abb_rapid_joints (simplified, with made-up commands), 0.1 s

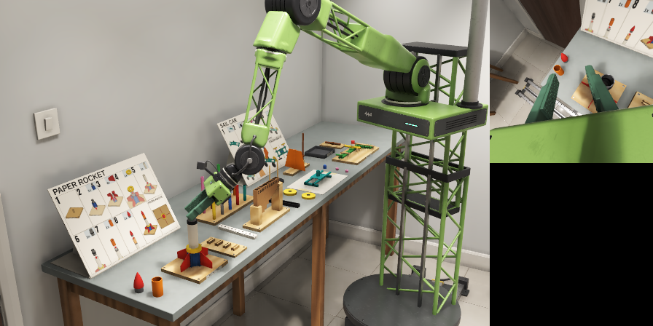R joints -8 61 101 -135 36 -16, 1031 43 210, 70 -32 -64, -41 -91 0, 48. Torso joints 878. Base. Camera 1743 1394 874, -53 -78 -32, -82 57 -3
MoveAbsJ [-8.5,61.4,101.0,-135.3,36.4,-16.0], v10, fine, tool0;
g_MoveTo 48.1;
Set_torso [878.3];
Set_base [0.0,0.0,0.0];

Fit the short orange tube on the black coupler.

MoveAbsJ [-9.9,65.3,93.4,-130.6,35.4,-20.4], v400, fine, tool0;
g_MoveTo 49.0;
Set_base [0.0,0.1,0.0];
